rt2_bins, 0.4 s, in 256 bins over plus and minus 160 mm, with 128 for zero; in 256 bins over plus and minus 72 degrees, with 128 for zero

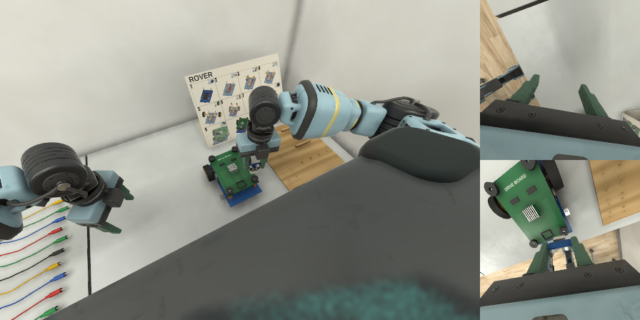R 404 -220 908, -6 8 -99, -21 -97 -7, 43. L 432 163 911, 1 0 -100, 88 -47 1, 78. Base. Camera 142 -34 1372, 52 -27 -81, -46 -89 0

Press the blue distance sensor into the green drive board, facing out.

0 129 157 112 130 129 146 179 128 128 128 128 128 128 75 128 128 128
